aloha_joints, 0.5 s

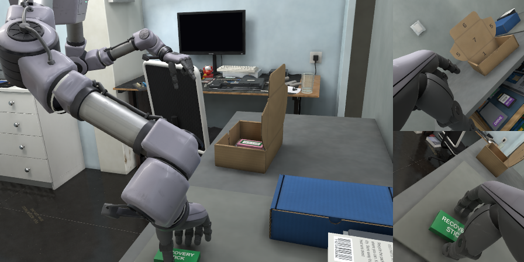R joints -9 59 55 109 -75 -111, 251 -617 864, 1 3 -100, 43 90 3, 59, tips 15 10 125, 24 84 126, 5 84 125, -14 85 122, -36 85 110. L joints -16 23 129 60 -59 -39, 404 190 1012, 27 -33 -90, -58 69 -43, 71, tips 15 12 123, 26 -105 125, 5 -44 75, -11 -40 66, -27 -38 59. Torso joints 667. Base. Camera 208 -1148 1297, 16 93 -34, 98 -19 -5
[-0.272, 0.400, 2.253, 1.041, -1.028, -0.673, 0.74, 0.015, 0.012, 0.123, 0.026, -0.105, 0.125, 0.005, -0.044, 0.075, -0.011, -0.040, 0.066, -0.027, -0.038, 0.059, -0.162, 1.035, 0.964, 1.903, -1.317, -1.942, 0.62, 0.015, 0.010, 0.125, 0.024, 0.084, 0.126, 0.005, 0.084, 0.125, -0.014, 0.085, 0.122, -0.036, 0.085, 0.110, 0.667, 0.000, 0.000, 0.000]

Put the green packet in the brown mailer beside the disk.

[-0.272, 0.403, 2.254, 1.043, -1.027, -0.671, 0.74, 0.015, 0.012, 0.123, 0.026, -0.105, 0.125, 0.005, -0.043, 0.074, -0.011, -0.040, 0.066, -0.027, -0.038, 0.059, -0.159, 1.030, 0.964, 1.898, -1.315, -1.942, 0.41, 0.015, 0.014, 0.125, 0.024, 0.080, 0.126, 0.005, 0.079, 0.125, -0.014, 0.080, 0.122, -0.035, 0.081, 0.110, 0.667, 0.000, 0.000, 0.000]
